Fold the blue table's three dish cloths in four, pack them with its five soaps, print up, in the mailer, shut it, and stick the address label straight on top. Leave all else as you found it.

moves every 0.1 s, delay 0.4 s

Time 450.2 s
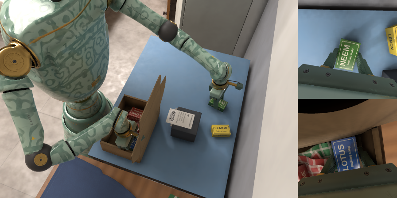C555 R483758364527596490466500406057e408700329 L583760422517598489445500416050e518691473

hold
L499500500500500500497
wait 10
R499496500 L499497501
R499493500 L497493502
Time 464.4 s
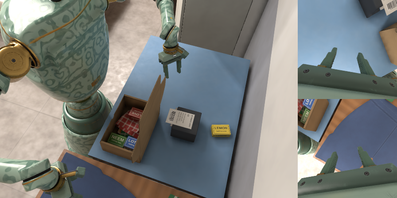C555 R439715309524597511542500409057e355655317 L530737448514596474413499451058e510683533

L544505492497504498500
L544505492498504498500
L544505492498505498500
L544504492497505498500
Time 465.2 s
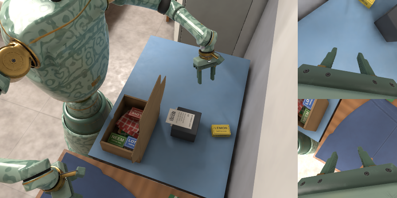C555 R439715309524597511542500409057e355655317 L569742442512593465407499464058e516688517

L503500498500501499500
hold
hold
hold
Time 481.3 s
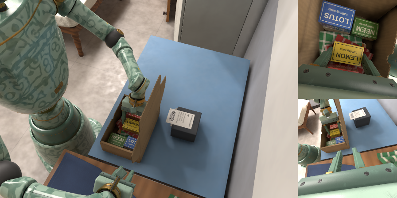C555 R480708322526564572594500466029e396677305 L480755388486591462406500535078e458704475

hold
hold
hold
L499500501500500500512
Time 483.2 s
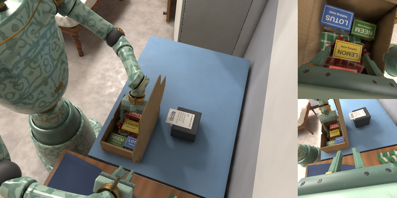C555 R480708322526564572594500466029e396677305 L480751388486591462406500535090e459702476

L502469511
L502474509
L501482506
L500491504
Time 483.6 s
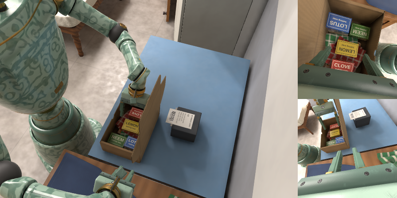C555 R480708322526564572594500466029e396677305 L481738391487591461406501534090e464697480

L499497502
hold
hold
L502496503500500500497
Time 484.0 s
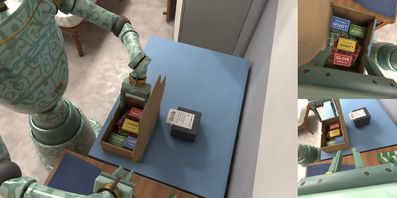C555 R480708322526564572594500466029e396677305 L482728394487591461406501534090e466693482

L504492508
L507487515500500500497
L509482521
L511479524501501500497
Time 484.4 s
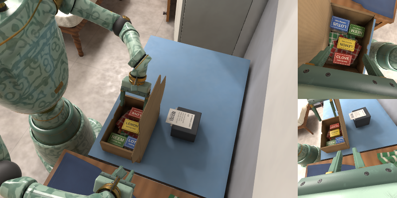C555 R480708322526564572594500466029e396677305 L482728394486591462406500534090e467692483

L511478525
L511477525500500501497
L512477525e502488518
L512478525500500500497
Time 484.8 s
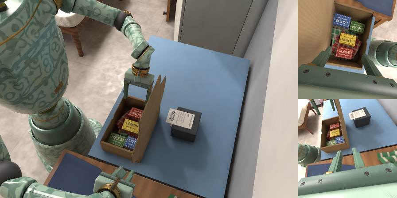C555 R480708322526564572594500466029e396677305 L485721402486591462406500534082e468689488

L512478525
L515478523500501500497
L518479521
L521480519500500500497
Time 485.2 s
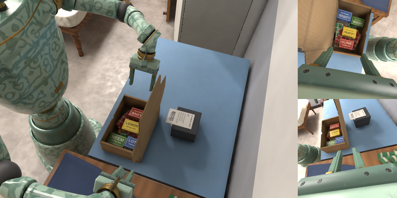C555 R480708322526564572594500466029e396676305 L491710414486591462406500534076e470682498

L523481516
L525484512499500501497
L525488506
L526494497500500500497
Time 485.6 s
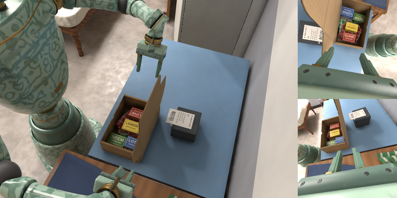C555 R480708322526564572594500466029e396676305 L499701423486591461406500535070e472675503

L525500490
L519503489500499499497
L512502492
L506501497500500499497
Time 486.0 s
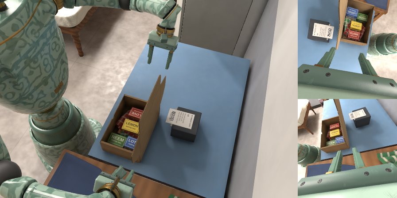C555 R480708322526564572594500465029e396676305 L509696426484591461406499535064e473671501

L501500499
L500500500500499500497
hold
L499500500500500500497
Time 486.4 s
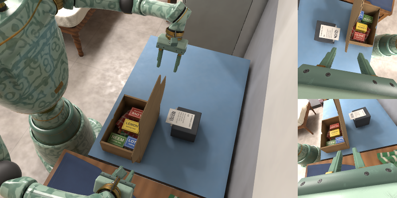C555 R480708322526564572594500465029e396676305 L516697423485591461406499535058e475669493

L499499500
L499499500500500500497
hold
L499500501500500500497
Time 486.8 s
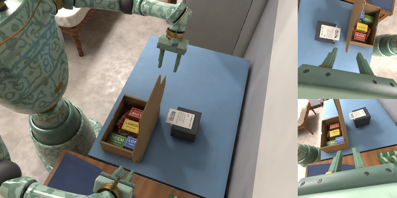C555 R480708322526564572594500466029e396676305 L517697422485591461406499534052e475669492

hold
L500499500500500500497
L500499500
L499499500500500500497
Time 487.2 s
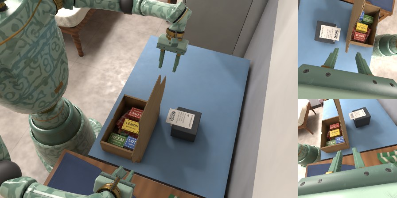C555 R480708322526564572594500466029e396676305 L517697422485591461406499535046e475669492

hold
L500500500500500500497
L500500500
L499499500500500500497
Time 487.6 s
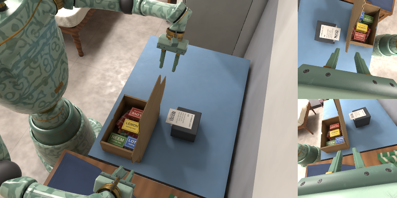C555 R480708322526564572594500466029e396676305 L517697422485591461406499535040e475669492

hold
R500500501500500500497 L499500500500500499497
R500501503 L499502500
R501503506499500500497 L498504499500500500497
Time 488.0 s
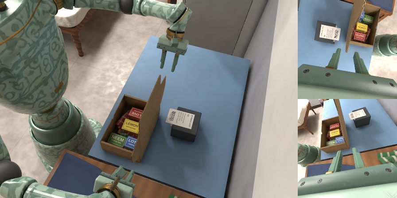C555 R480708322526564572594500466029e396676305 L517697422485591461406499535034e475669492

R502505510 L497506497
R503506513499500500496 L497508495500500500497
R503507514498500501500 L496509494
R503508514 L496510494499499500497
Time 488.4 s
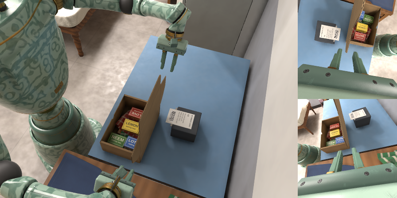C555 R480708323526564572594500466023e396677305 L516698422485591461406500535028e475669492

R503509514499500500500 L496512494
R503510513 L496513494
R504511513 L497514493
R504511512 L497514493
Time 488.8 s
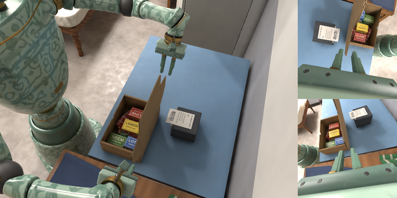C555 R481712329526566570594500466019e397679307 L515702420485591460406500534022e475672492

R504510512 L497514494
R503508510 L497512495
R502506507 L498509496
R501504504 L499505498
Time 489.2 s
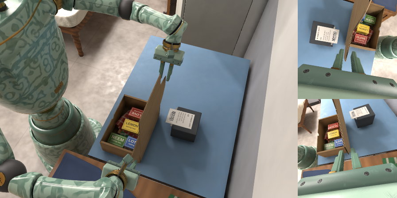C555 R483717335526567570594500465019e398682309 L514708417485591460406500534022e474676490

hold
R499500501
hold
hold
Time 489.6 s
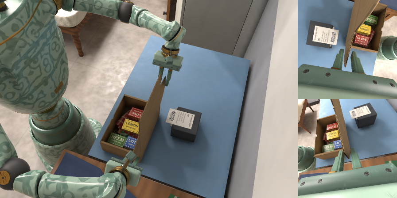C555 R484720338526567570594500466019e398684310 L513713415485591460406500534022e473678489

hold
R500499500500500500497 L499500500500500500497
hold
R500499500500500500497 L500499500500500500497
L500499500
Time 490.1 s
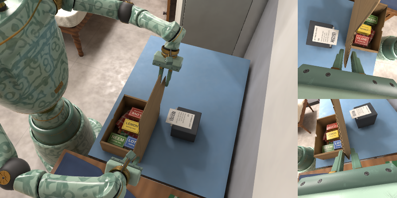C555 R484720338526567570594500465019e398684310 L513713415485591460406500534022e473678489

R499500500500500500497 L499499500500500499497
hold
R499499500500500500497 L500500501500500500497
hold
